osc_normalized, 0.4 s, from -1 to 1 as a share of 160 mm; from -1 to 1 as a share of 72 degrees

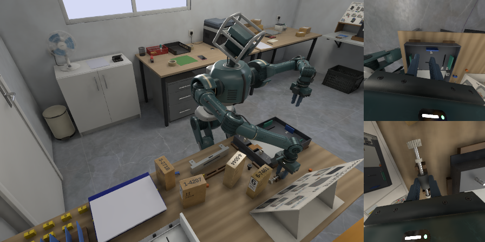R 548 -48 807, 0 -1 -100, -100 -2 0, 23. L 298 314 991, 0 0 -100, 98 -18 0, 26. Base. Camera 879 -807 1673, -70 38 -61, 49 87 -2

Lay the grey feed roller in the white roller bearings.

[-0.053, -0.001, 0.260, 0.001, 0.000, 0.055, 1.00, 0.000, 0.000, 0.000, 0.000, 0.000, 0.000, 0.53, 0.000, 0.000, 0.000]
